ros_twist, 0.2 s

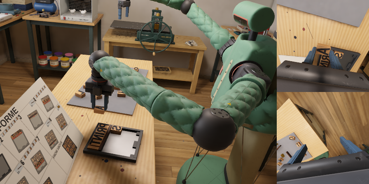R 857 -499 301, 0 0 -100, -22 -98 0, 110. L 728 449 99, 1 0 -100, -100 -1 -1, 44. Base. Camera 456 1272 652, 12 -87 -48, -98 -17 8

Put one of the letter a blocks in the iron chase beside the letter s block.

right_twist: {linear: {x: -0.001, y: 0.002, z: 0.002}, angular: {x: 0.00, y: 0.00, z: 0.00}}
right_gripper: {position: 0.110}
left_twist: {linear: {x: -0.197, y: 0.160, z: -0.042}, angular: {x: 0.00, y: 0.00, z: 0.00}}
left_gripper: {position: 0.038}
cmd_vel: {linear: {x: 0.000, y: 0.000}, angular: {z: 0.00}}
